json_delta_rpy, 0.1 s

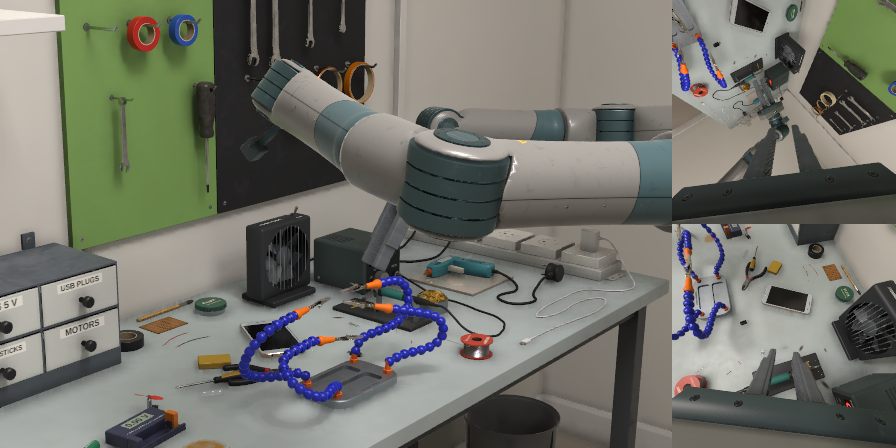R 746 82 115, 18 45 -87, 91 -41 -3, 30. L 637 327 388, 40 -84 -36, 83 17 53, 30. Camera -403 1572 689, 62 -74 -26, -77 -64 1

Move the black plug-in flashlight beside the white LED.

{"right": {"position": {"x": 0.9, "y": 0.0, "z": 0.3}, "rotation": {"roll": 0.1, "pitch": -0.2, "yaw": 0.4}}, "left": {"position": {"x": 6.5, "y": -5.8, "z": 10.5}, "rotation": {"roll": -7.0, "pitch": 5.5, "yaw": 3.0}}}
